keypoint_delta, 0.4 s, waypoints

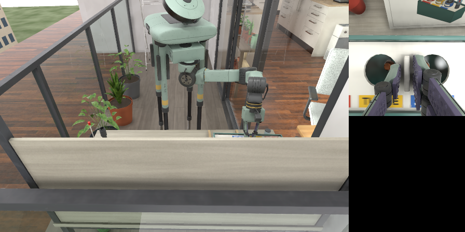R 321 678 729, -2 95 -31, -100 0 7, 16. Base. Camera 807, -2 59 80, 100 3 0

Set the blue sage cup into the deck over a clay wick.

R500488500543500497457500503 B500500500
